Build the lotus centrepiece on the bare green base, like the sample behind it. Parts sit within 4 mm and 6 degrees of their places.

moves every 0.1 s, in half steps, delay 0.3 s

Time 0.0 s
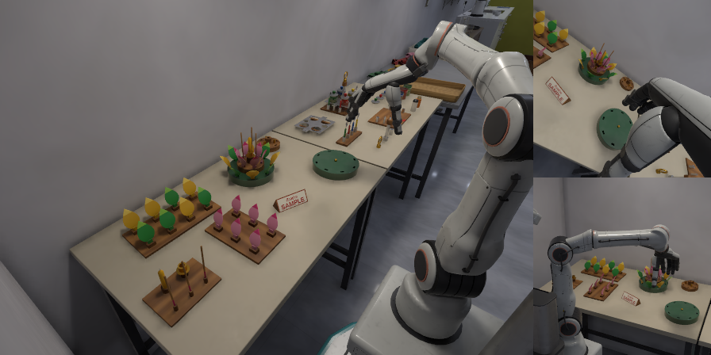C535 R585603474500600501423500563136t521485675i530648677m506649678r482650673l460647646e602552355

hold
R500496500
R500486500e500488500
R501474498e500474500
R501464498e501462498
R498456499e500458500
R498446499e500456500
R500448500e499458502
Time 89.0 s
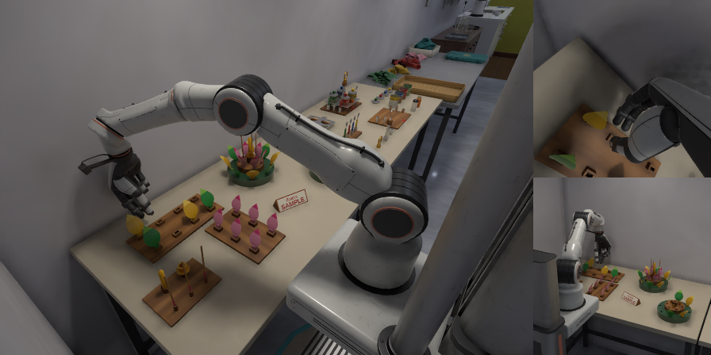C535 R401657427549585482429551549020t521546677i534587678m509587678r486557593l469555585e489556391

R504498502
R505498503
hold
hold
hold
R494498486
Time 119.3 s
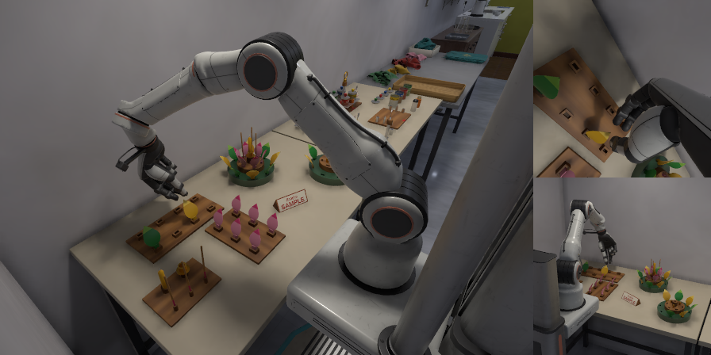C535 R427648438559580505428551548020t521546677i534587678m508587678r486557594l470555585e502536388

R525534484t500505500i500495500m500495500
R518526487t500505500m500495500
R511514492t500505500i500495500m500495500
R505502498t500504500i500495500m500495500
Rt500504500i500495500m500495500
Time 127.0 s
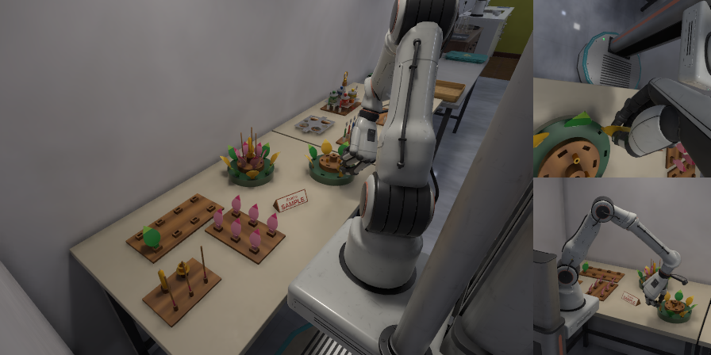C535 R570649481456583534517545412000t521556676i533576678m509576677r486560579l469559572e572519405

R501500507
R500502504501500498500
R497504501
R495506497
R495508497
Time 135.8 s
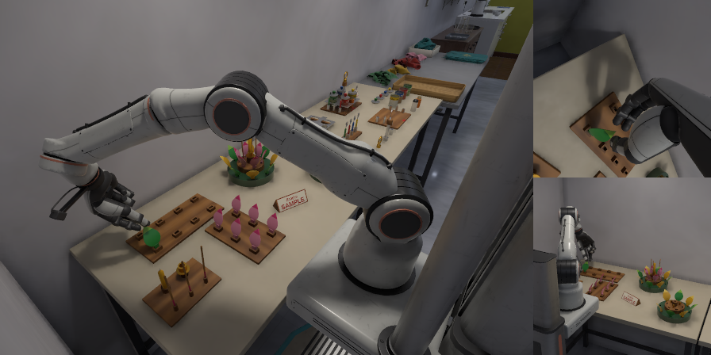C535 R407651405564575515428551547020t521546676i534587678m509587678r486557594l470556585e488549372

R509508496t500503500i500495500m500495500
Rm500495500
Rt500503500i500495500m500495500
Rt500503501i500495500m500495500
Rt500503500i500495500m500495500
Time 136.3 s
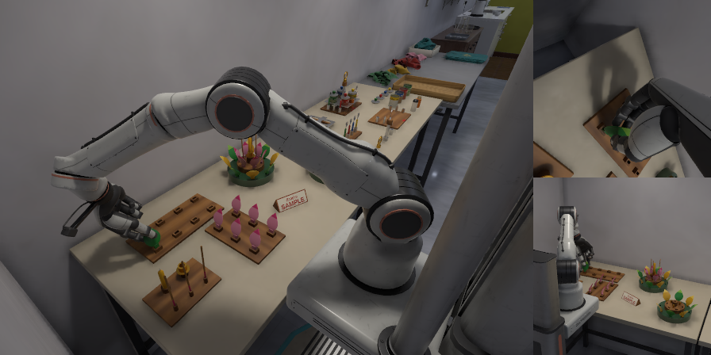C535 R411658402564576516428551546011t521549676i534582678m509581678r486557594l470556585e489547371

Rt500504500i500495500
Rt500501500i500499500m500499500
Rt500506498i499499499m500498498r500500499l500500499
Rt501511496i498497498m499496497r500500496l500500496
Rt501513496i498495498m499494497l501500496
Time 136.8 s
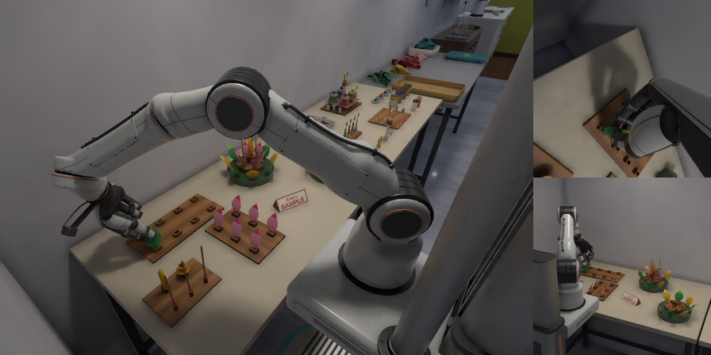C535 R411658402564576515428551546001t521553677i534575678m509574678r486557594l470556585e489547371

R503492499r500500496l501501496
R503478499r500500496l501501496
R502460501r500500496
R504446502r500501496l500501497
R509432505500506500500r500501496l500501497
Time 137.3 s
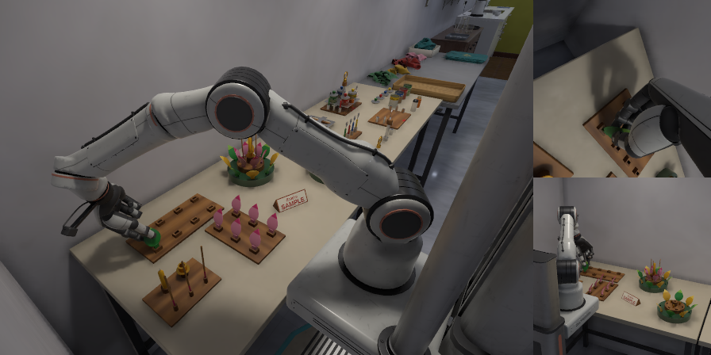C535 R411658402564576515428551546000t521555676i533575678m509574678r486557590l470556581e489547371

R519418512500516500500
R534418525500532500500r500501496l500501497
R552436539500548500500
R563460547500560500500
R570478551501566498500r499502498l500501498
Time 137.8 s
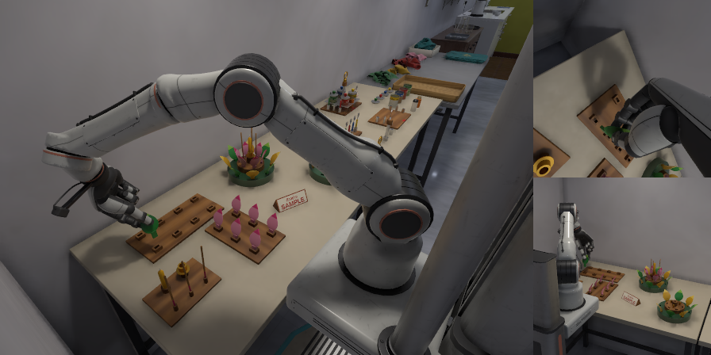C535 R414641403564576510431551552000t521555676i533575678m509574678r486557583l470558575e495539372

R573490550499568497500
R576496549499568497500
R578498550501568498500r500502499
R578498550502568496500
R579500548502568496500
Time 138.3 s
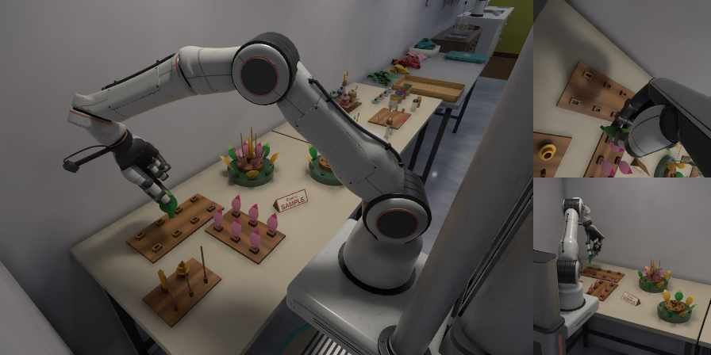C535 R428633412560577478465550579000t521555676i533575678m509574678r486559580l469559572e501534379

R579500548502566496500
R579500546501566498500
R580498545501566498500
R581498543502568496500
R581500543500568496500
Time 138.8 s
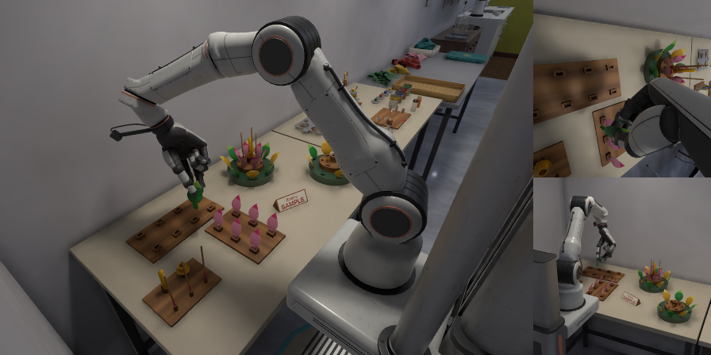C535 R447633424535577446519550584000t521555676i533575678m509574678r486561579l469559572e510529388

R580500542499566497500
R581500540501566498500
R581498538502566496500t500510497
R580498538500566496500
R578498537499566497500
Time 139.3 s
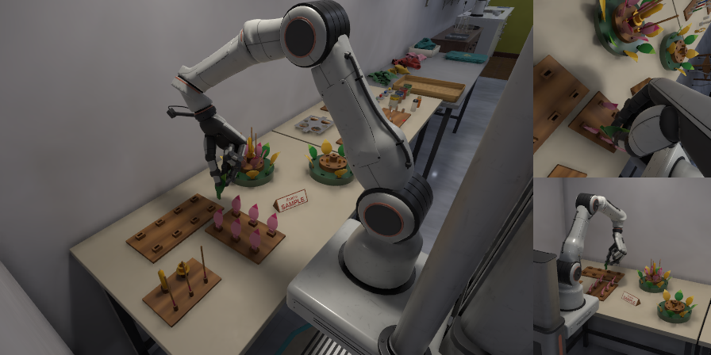C535 R465633435497577436566550557000t521555676i533575678m509574678r486561579l469559572e523524395

R579500535499566497500
R577498534499564497500
R575498533499564497500
R574498530499564497500
R573500529499566497500
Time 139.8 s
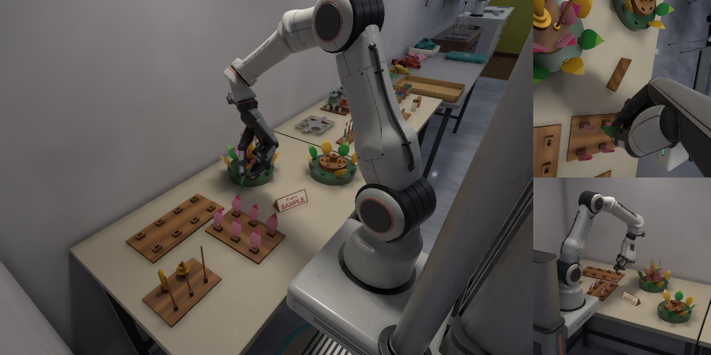C535 R484633446460577450587549506000t521555676i533575678m509574678r486561579l469559572e537519398

R571500528499566497500
R570498530499566497500
R570498530499564497500
R570498530499564497500
R568498529499564497500
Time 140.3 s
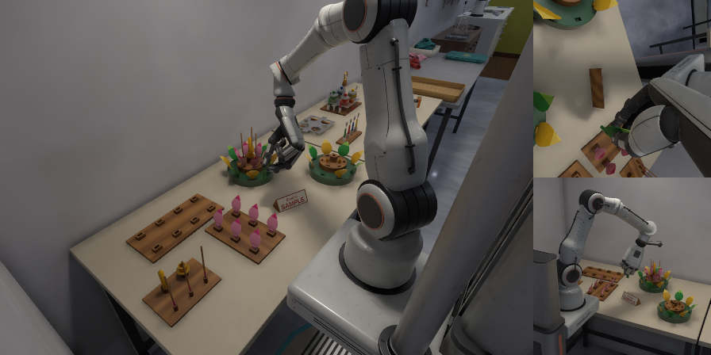C535 R503633457439577482574548453000t521555676i533575678m509574678r486561579l469559572e549515396

R566498530501566498500
R564498529501566498500
R564498529498566499500
R563500531498566499500
R560502532500564500500
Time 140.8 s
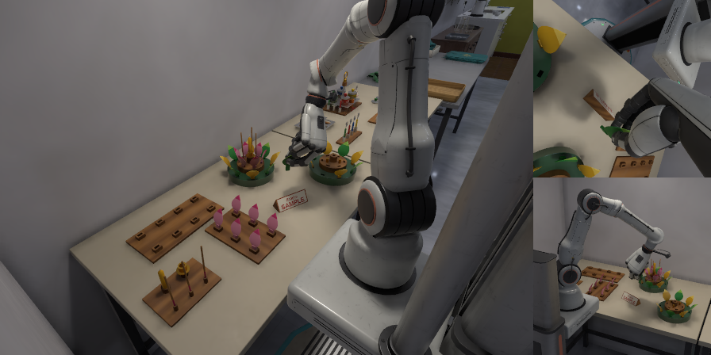C535 R521633468440578520533547418000t521555676i533575678m509574678r486561579l469559572e558513392

R558510531500564500500
R556520532500564500500
R550536529500558500500
R539554521500544500500
R525562513501526498500
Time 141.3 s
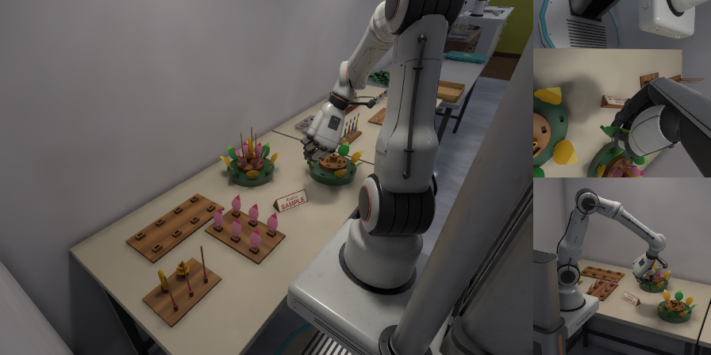C535 R539634478463578550479545413000t521555676i533575678m509574678r486561579l469559572e563511389

R511552506503512499500
R501536498
hold
R497504496
hold
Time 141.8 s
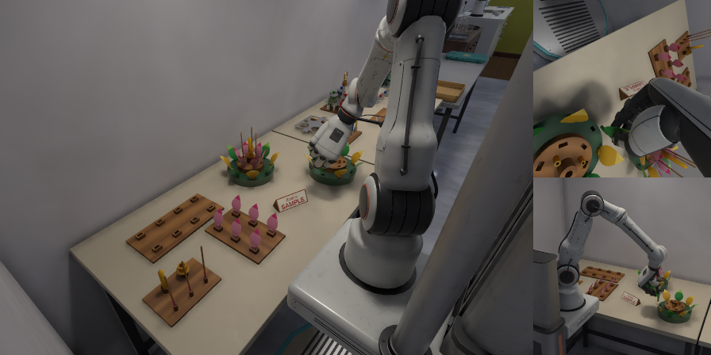C535 R549647485482579559450544426000t521555676i533575678m509574678r486561579l469559572e566513394

hold
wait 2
R496498498
hold
R499500497
hold
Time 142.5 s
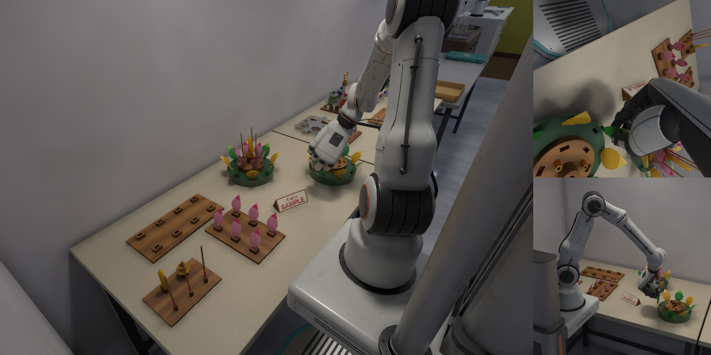C535 R549649485482578560450545426000t521555676i533575678m509574678r486561579l469559572e566514395

Rt499510496
hold
R502498501501498498500
R505500503
R507502504502498496500
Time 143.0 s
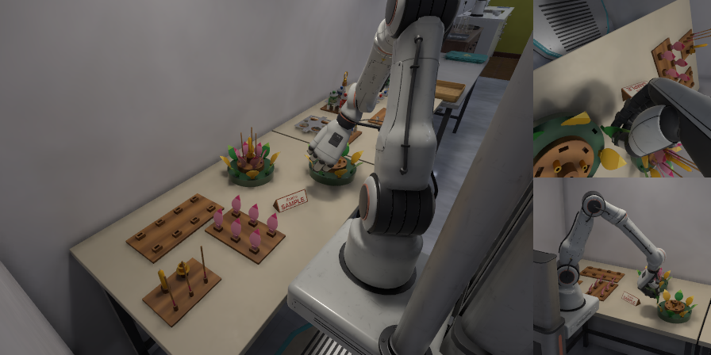C535 R549649484482578560450545426000t521555676i533575678m509574678r486561579l469559572e566514395

R508502502502498496500
R506500501502498496500
R507500504502498496500
R507500504502498496500
R507502504502498496500
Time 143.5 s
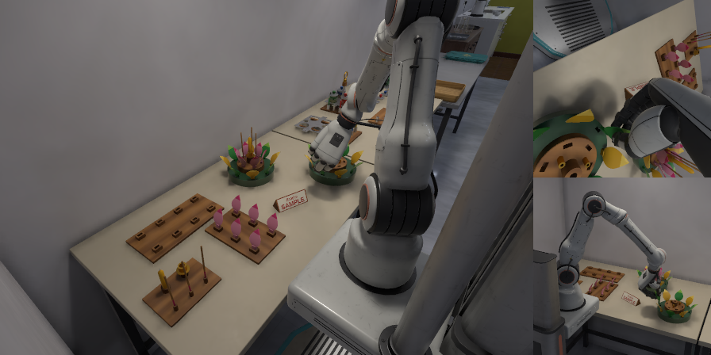C535 R550650485483578560453547426000t521555676i533575678m509574678r486561579l469559572e566514396

R504504502
R499504502
R497506501
R496506500
R496508500
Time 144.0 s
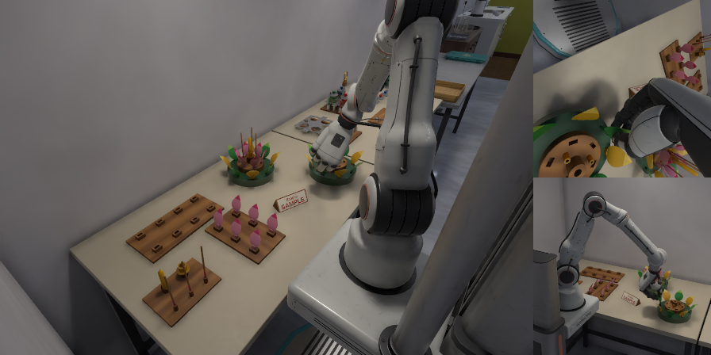C535 R552651487484578561455549426000t521555676i533575678m509574678r486561579l469559572e566514397

R495508502
R495506502
R496506500
R498506499
R502508496
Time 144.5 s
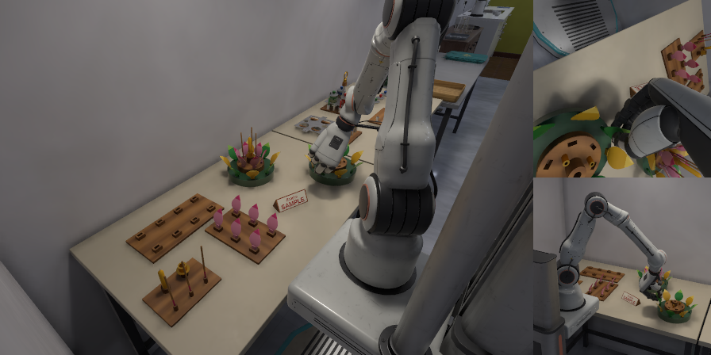C535 R551653487484578561455549426000t521554676i533575678m509574678r486561579l469559572e566515398

R504510497
R501510498
R500508500
hold
R501498498
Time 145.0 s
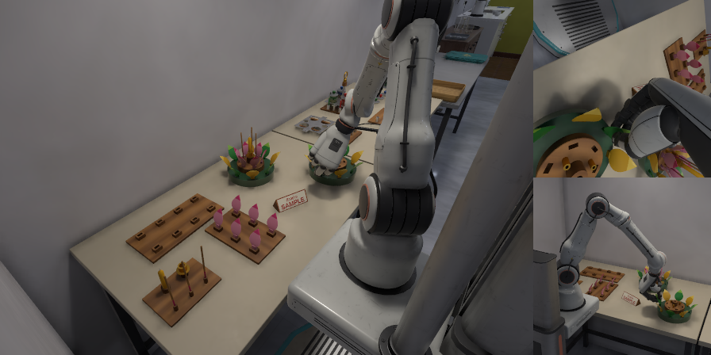C535 R551655487484578561455549426000t521554676i533574678m509574678r486561579l469559572e566516400

hold
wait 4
Rt500509498i500496499
R497500496t500504499i500499499m500498499
Rt500499500i500501500m500501500
R497498496
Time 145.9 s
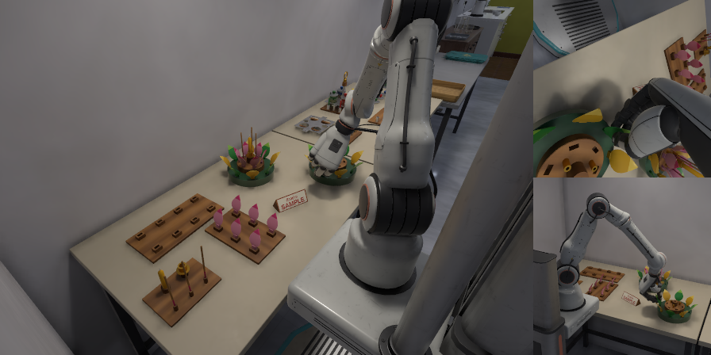C535 R551656487484578561455549426000t520554676i533574678m509574678r486561579l469559572e566516400

Rt500498500i500502500m500502500
Rt500498500i500502500m500502500
Rt500495500i500505500m500505500r500500501l500500501
Rt500495500i500507500m500508500r500499502l500499502
Rt501497500i500507500r500497509l501497508
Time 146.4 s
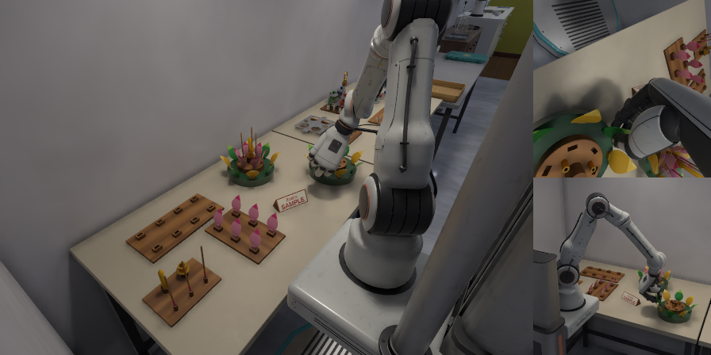C535 R550656487484578561455549426002t520552676i533576678m509576678r486561579l469559572e566516400

R499498497t501500500r500498506l501498505
R495490493m500502500r500496507l501498508
R491480486r500497505l501499506
R486470479
R481464476r500500503
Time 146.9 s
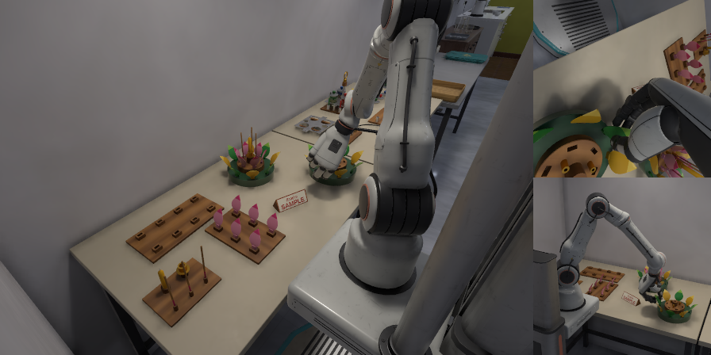C535 R550656486484578561455549426015t521548676i533584678m509584678r486558587l469557578e566516400

R478458473r500501502l500500501
R476454469
R478462473r500501502
R482472479
R489484490
